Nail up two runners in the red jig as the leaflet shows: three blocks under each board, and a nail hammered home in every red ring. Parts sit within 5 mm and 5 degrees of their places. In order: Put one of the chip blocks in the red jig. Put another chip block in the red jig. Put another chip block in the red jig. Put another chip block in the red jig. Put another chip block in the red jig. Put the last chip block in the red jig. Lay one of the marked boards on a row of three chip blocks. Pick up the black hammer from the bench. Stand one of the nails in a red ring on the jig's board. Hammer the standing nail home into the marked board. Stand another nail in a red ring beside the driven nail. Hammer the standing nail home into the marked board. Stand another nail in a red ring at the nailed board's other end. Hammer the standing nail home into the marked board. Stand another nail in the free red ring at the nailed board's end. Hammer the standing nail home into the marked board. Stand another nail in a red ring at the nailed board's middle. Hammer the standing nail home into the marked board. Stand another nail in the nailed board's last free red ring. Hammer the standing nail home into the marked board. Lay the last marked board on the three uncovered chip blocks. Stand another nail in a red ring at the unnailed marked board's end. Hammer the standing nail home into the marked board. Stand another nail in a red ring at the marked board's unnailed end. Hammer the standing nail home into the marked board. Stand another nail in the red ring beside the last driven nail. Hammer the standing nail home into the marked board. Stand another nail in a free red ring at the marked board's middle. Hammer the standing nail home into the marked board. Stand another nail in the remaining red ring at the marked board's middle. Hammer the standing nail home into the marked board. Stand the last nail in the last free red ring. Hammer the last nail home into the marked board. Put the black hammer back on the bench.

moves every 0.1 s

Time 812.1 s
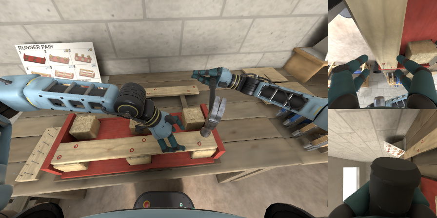C551 R536580366405494531495600505000t519523627i519532641m481505638r481490640e614556279 L512595298557582497505500600059t518538631i519462631m481462631r481538631e405543293 E500550

R494579507
R500482498493500502500
R507392487465497511500m500504501
R506412488475498509500m500505501e519459485
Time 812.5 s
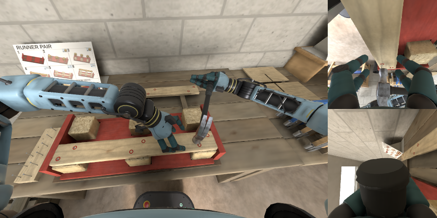C551 R536573364405493531491600496000t519522628i519531641m481516641r481489640e613559279 L512596297557582497505500600059t518538631i519462631m481462631r481538631e404543291 E500550

R498518499507501497500i500454490m500501500e493509507
R492596508527502489500i500467495m500496499e474543523
R493589509524502490500i500464494
R499504501500501500500i500460493
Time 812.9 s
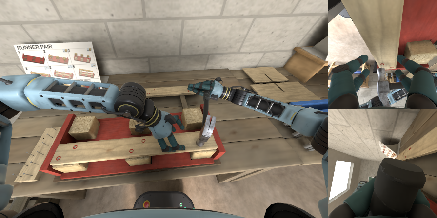C551 R535593366405493530498599515000t519525626i519536641m481510639r481489640e609565282 L512596297557582497505500600059t518538631i519462631m481462631r481538631e404543291 E500550

R505407490471498509500i500455492
R506398486471498510500i500452491e523454480
R499495496500500499500i500450490e499497502
R493586507524503490500i500463495m500492499e476539522
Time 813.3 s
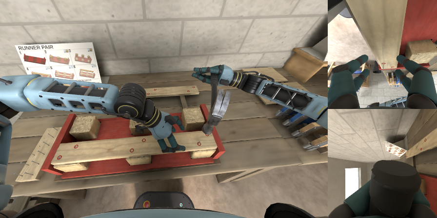C551 R536576365405494531493600500000t519525626i519535641m481512640r481490640e615555279 L512596298557582497505500600059t518538631i519462631m481462631r481538631e405543293 E500550

R493596510527503490500i500460494
R498525503507501498500i500458494m500499500
R504424492477498508500i500453492
R507389486467497511500i500452491e525448479
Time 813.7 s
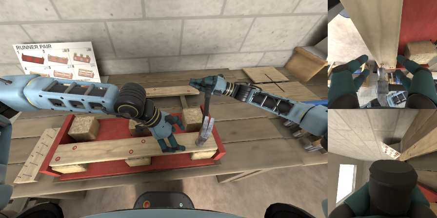C551 R536579365405493530493600501000t519524626i519535641m481515640r481489640e611561280 L512596297557582497505500600059t518538631i519462631m481462631r481538631e404543291 E500550

R501471494493500501500i500448489e505486498
R494572505521503491500i500454492m500492499e480533518
R492600510528503489500i500452490m500495499
R496546505512502496500i500449489m500498500
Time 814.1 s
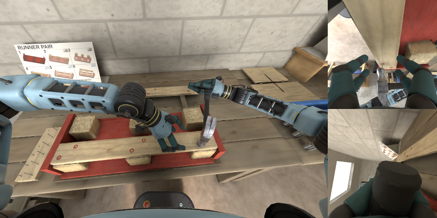C551 R535592366405493530498599516000t519524626i519535641m481510640r481489640e609564282 L512596298557582497505500600059t518538631i519462631m481462631r481538631e404543291 E500550

R503443494482499506500i500446488
R507385487465498511500i500444486e526446479
R502449493487500504500i500442484e510476494
R494557504517502494500i500461494e482528515
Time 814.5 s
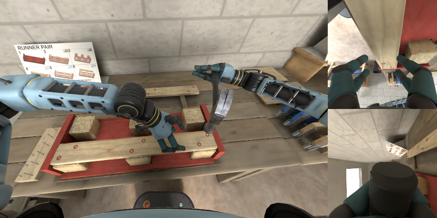C551 R536572365405493531492600496000t519523627i519533641m481513640r481490640e615554279 L512596298557582497505500600059t518538631i519462631m481462631r481538631e405543293 E500550

R492602509528503489500i500458492m500494499e473550523
R495563506517502493500i500455491e483532513
R502461496488500504500i500452490e511482492
R507384486465497512500i500448488m500501500e526445479 Le500500500
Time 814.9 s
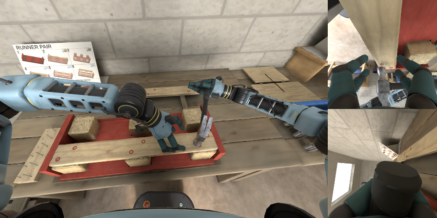C551 R535584365405493531495600506000t519524626i519535641m481511640r481489640e610564281 L512596297557582497505500600059t518538631i519462631m481462631r481538631e404543291 E500550

R504429489480498507500i500447488e515467489
R496539501513501495500i500457492e487520511
R492601509528503488500i500463494m500494499e473549523
R494577509i500460494e478538518
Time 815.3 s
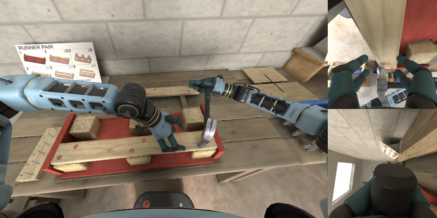C551 R535591367405493530498599514000t519525625i519536641m481511640r481489640e610563282 L512596298557582497505500600059t518538631i519462631m481462631r481538631e405543292 E500550

R501481499494501502500i500455492e506491496
R506391488467498511500i500452492e526446480
R505411488475499509500i500449490e520458485
R498517498507501497500i500448489e493512507
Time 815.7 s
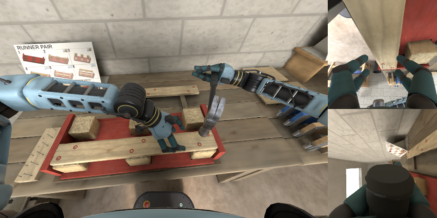C551 R537569365405493531491599494000t519524626i519535641m481514640r481489640e615554279 L512596297557582497505500600059t518538631i519462631m481462631r481538631e405542292 E500550

R493595507527503489500i500460494m500495499e474547523
R494588509525502491500i500457493m500497499
R499504501500500500500i500454491m500499500
R505406491471498509500i500450490
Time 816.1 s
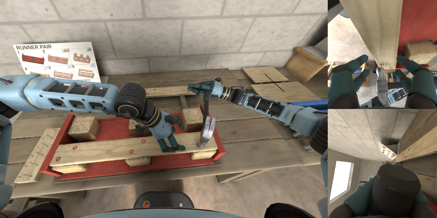C551 R535593366405494530498599514000t519525626i519536641m481511639r481489640e608565282 L512596297557582497505500600059t518538631i519462631m481462631r481538631e404542291 E500550

R506398488471499510500i500448489
R499493497500501500500i500445487e500498501
R492581506524503491500i500459493m500491499e476539521
R492591510527502490500i500457493e473543523
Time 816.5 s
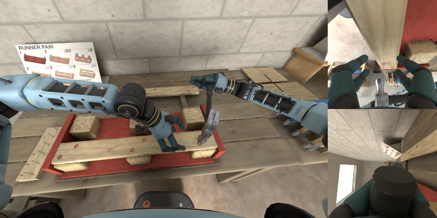C551 R536582367405493531495600506000t519524626i519535641m481512640r481490640e611560282 L512596298557582497505500600059t518538631i519462631m481462631r481538631e405543293 E500550

R498522503507501497500i500453491m500499500e493513507
R505425492476499507500i500449490e520464485
R508390486467498511500i500446488m500501500e526449479
R501471493493500502500i500444486e505487498
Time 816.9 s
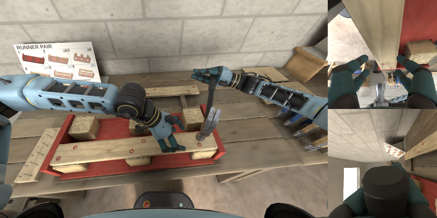C551 R537569365405493531491599494000t519524627i519534641m481518641r481490640e614556279 L512596297557582497505500600059t518538631i519462631m481462631r481538631e405542292 E500550

R494571504521502492500i500456492m500494499e478536520
R492599510528502489500i500453490m500497499e472549523
R496555505513502494500i500450489m500499500e485527512
R504489493487500500500i500447487m500497499e509487494
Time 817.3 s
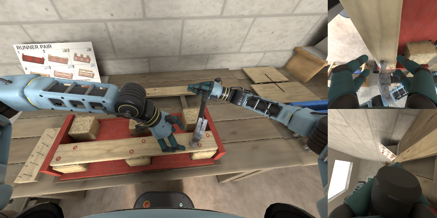C551 R535594367405494531499599516000t519524626i519535641m481512640r481490640e608566282 L512596297557582497505500600059t518538631i519462631m481462631r481538631e405542291 E500550

R510455484471499502500i500444486e521466485
R509457485474499502500i500442484e517470487
R505476492i500440482m500497500e508484493
Ri500441483m500492499e501494500
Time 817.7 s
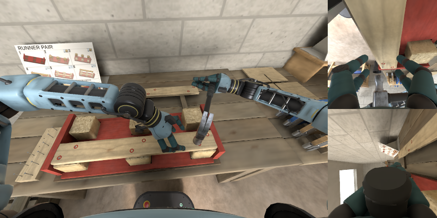C551 R538582364405500531498600492000t519524627i519533641m481517641r481490640e614557279 L512596298557582497505500600059t518538631i519462631m481462631r481538631e405542292 E500550

Ri500440481
R498498500496500501500i500440482m500492499
Ri500440481m500491499
hold
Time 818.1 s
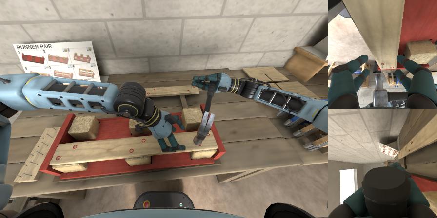C551 R538582364405499531497600493000t519523627i519533641m481519641r481490640e614556278 L512595297557582497505500600059t518538631i519462631m481462631r481538631e405542292 E500550

R499487498494500502500m500487498
R499448499488499508500m500484497
R498430501489499511500m500483497e504479496
R493498505509500503500m500483496e490508513
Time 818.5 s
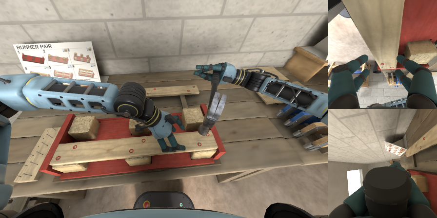C551 R538569364405494531490599488000t519523627i519533641m481515640r481490640e615553277 L512595297557582497505500600059t518538631i519462631m481462631r481538631e404542291 E500550

R490587510531502491500m500485496e472545525
R491608509531503489500e470552525
R496557504515502494500m500494498
R502454494484500505500m500501501
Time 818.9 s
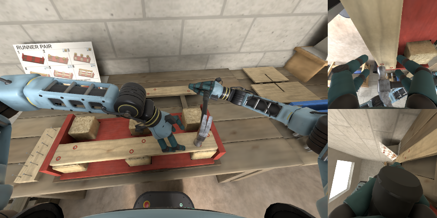C551 R536593367405492530497599515000t519523627i519533641m481502637r481488640e607566283 L512596297557582497505500600059t518538631i519462631m481462631r481538631e405542291 E500550

R507385487464497512500m500506502e528444478
R504440492483499506500
R496548502515501494500i500460492m500499500
R492603508528503488500i500464494
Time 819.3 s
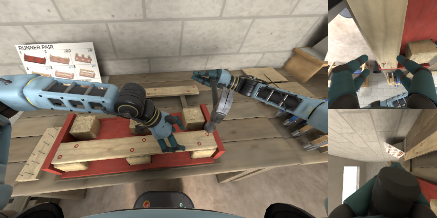C551 R537583368405492531494600507000t519524626i519534641m481511640r481488640e613558281 L512596298557582497505500600059t518538631i519462631m481462631r481538631e405542293 E500550

R494572506520502492500i500460493m500500499
R501472498491500503500i500455492m500498499e508484495
R507386488465497512500i500452491m500499500e527442481
R505419490477498508500i500449489
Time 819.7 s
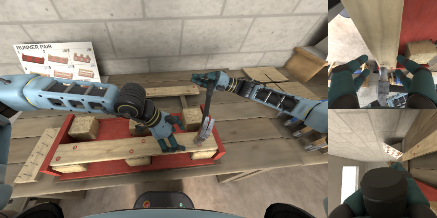C551 R537580366405492531493600502000t519524626i519535641m481514640r481489640e612559280 L512596297557582497505500600059t518538631i519462631m481462631r481538631e404542291 E500550

R497529500510501496500i500451490m500498500
R492599507527503489500i500461494m500494499
R494583508523502491500i500459494
R500492500497501501500i500455492m500501500e503495498
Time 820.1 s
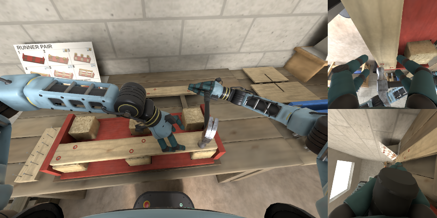C551 R536594368405492530497599516000t519525626i519536641m481511640r481489640e607566283 L512596298557582497505500600059t518538631i519462631m481462631r481538631e405542291 E500550

R506397490469498510500i500453492m500499500e526448481
R505404489473499509500i500449490e523454484
R498505498504501499500i500446488e496504504
R492588506525503490500i500456493m500494499e474544522
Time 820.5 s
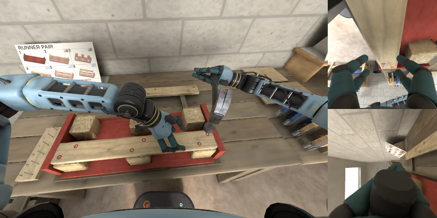C551 R537578368405492531493600503000t519524626i519535641m481512640r481489640e613556281 L512595298557582497505500600059t518538631i519462631m481462631r481538631e405542293 E500550

R493588508525502491500i500453491m500497499e473545521
R498513501503501499500i500451490e496507504
R505414491474498508500i500448488e522459485
R506393487469498510500i500445487e526449481
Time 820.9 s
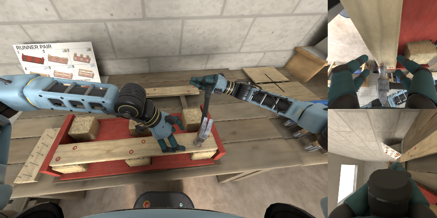C551 R537578367405492530492600501000t519524627i519534641m481516640r481489640e610561281 L512596297557582497505500600059t518538631i519462631m481462631r481538631e405542291 E500550

R500482495497500501500i500443485m500498500e502494500
R493579505522503491500i500455491m500491499e476540520
R493597509527503490500i500451489e472550522
R497536504509501496500i500450489m500499500e489518509
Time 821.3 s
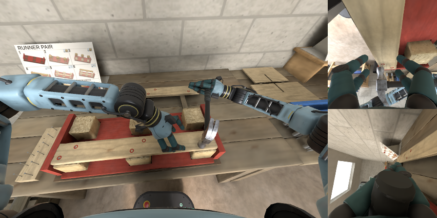C551 R536593368405492530497599517000t519524626i519535641m481509640r481489640e607565283 L512596298557582497505500600059t518538631i519462631m481462631r481538631e405542291 E500550

R504433493479499507500i500445487e518467489
R507386487466498511500i500444486e528445479
R502459493489500503500i500441483m500502500e510482493
R493564504519502492500i500442483m500494499e480534515
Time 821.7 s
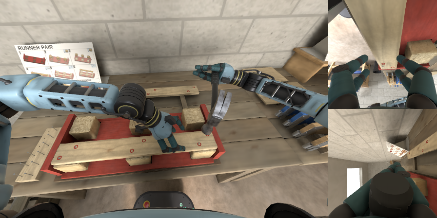C551 R537573367405492531491600498000t519523627i519533641m481514640r481490640e614555280 L512596298557582497505500600059t518538631i519462631m481462631r481538631e405542293 E500550

R492601509528503489500i500441482m500493499e471550523
R496554506515502495500m500497499e484527511
R503448495483500506500i500440481e515474490
R507385487465498511500e529443479
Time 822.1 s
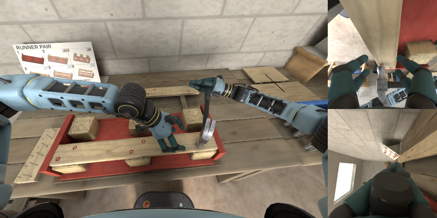C551 R537583367405492530493600505000t519523627i519532641m481513640r481489640e608563282 L512596297557582497505500600059t518538631i519462631m481462631r481538631e404542291 E500550

R502449492486500504500m500498499e512477493
R494556502517502493500i500458491m500492499e481531516
R492600508527503489500i500455490m500494499e470550524
R496556506515502494500i500452489m500499500e483528514
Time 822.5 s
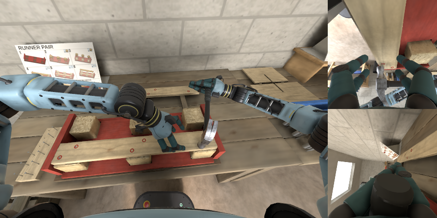C551 R536593369405492530497599516000t519524626i519535641m481510640r481489640e608565284 L512597298557582497505500600059t518538631i519462631m481462631r481538631e405542292 E500550

R503449496484499506500i500447487e514475491
R507385488465498512500i500446486e529445479
R502449492486500504500i500443484m500498499e513477492
R494556502517502493500i500455491m500491499e482530513
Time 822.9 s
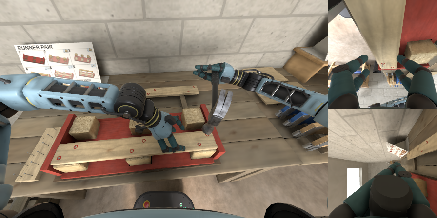C551 R538573367405492531491600498000t519523627i519533641m481513640r481490640e614554280 L512596298557582497505500600059t518538631i519462631m481462631r481538631e405542293 E500550

R492600507528503489500i500452489m500493499e471550523
R495556506515502495500i500449488m500498500e483528512
R503448496484500506500i500446486e515474490
R507385487465498511500i500444485m500501500e529444479
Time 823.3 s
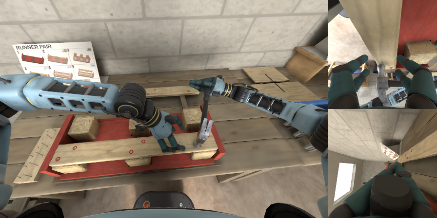C551 R537583368405492531493600506000t519524627i519534641m481513640r481490640e608563282 L512596297557582497505500600059t518538631i519462631m481462631r481538631e404542290 E500550

R503448492486499504500i500441483e512477493
R494556502517502493500i500446486m500496499e480530517
R492600508527503489500i500443484m500497500e470551525
R495563506516502493500i500442483m500498500e481531514
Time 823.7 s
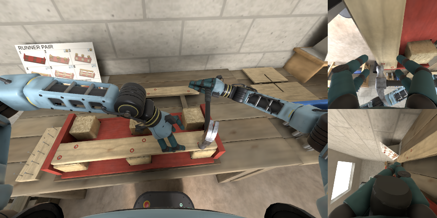C551 R536590369405492530497599514000t519523627i519533641m481514640r481489640e607564285 L512596298557582497505500600059t518538631i519462631m481462631r481538631e405542292 E500550

R503496495489501498500i500441482e508491496
R508459486471500500500i500440482e522466486
R509458486473500501500e520468485
R505476492i500440481m500499500e509482493
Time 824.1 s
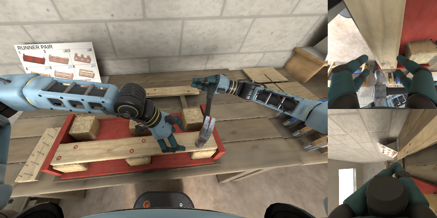C551 R539584366405500531497600493000t519523627i519532641m481519641r481490640e612558281 L512596297557582497505500600059t518538631i519462631m481462631r481538631e405542292 E500550

R501492499492500500500i500441482e501494500
Ri500441481m500493499e499498502
R499497500496500500500m500491499
Rm500489498
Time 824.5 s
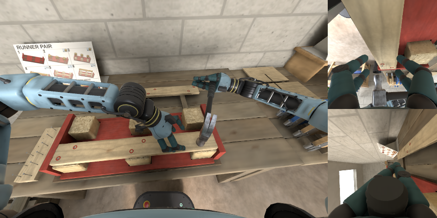C551 R539583366405500531498600492000t519523627i519532641m481519641r481490640e612557280 L512596297557582497505500600059t518538631i519462631m481462631r481538631e405542291 E500550

Rm500489498
R499491498494500501500i500441481m500488498
R501455497487499505500m500488497
R502431497485499508500e507474494
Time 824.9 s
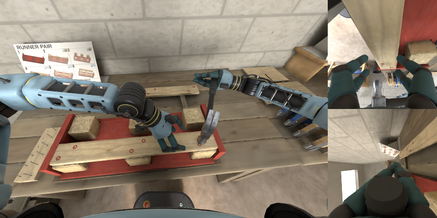C551 R539575366405499531495599489000t519523627i519532641m481514640r481490640e613555279 L512596297557582497505500600059t518538631i519462631m481462631r481538631e404542291 E500550

R497493501504500501500e496501505
R491584507528502491500e475542523
R490611508532503488500m500493499e471555525
R494568505519503493500m500495499e482534513
